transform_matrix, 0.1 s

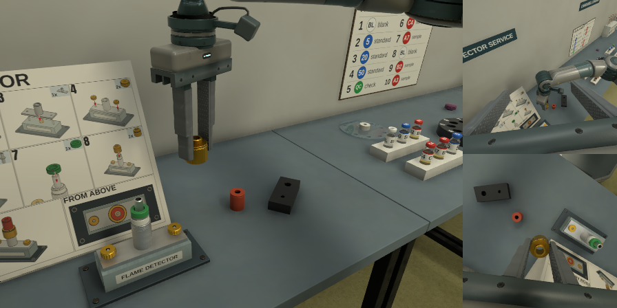R 683 -106 150, 0 0 -100, -34 94 0, 37. L 555 40 590, 60 -58 -55, -67 -74 6, 128. Camera 238 143 402, 72 -52 -46, -57 -82 3
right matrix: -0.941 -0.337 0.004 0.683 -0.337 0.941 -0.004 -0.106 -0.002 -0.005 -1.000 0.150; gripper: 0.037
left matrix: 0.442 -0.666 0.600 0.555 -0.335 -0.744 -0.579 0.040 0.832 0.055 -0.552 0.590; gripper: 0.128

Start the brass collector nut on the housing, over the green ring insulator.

right matrix: -0.807 -0.591 -0.005 0.653 -0.591 0.807 -0.003 -0.041 0.006 0.001 -1.000 0.171; gripper: 0.027
left matrix: 0.442 -0.666 0.601 0.555 -0.335 -0.744 -0.579 0.040 0.832 0.054 -0.551 0.590
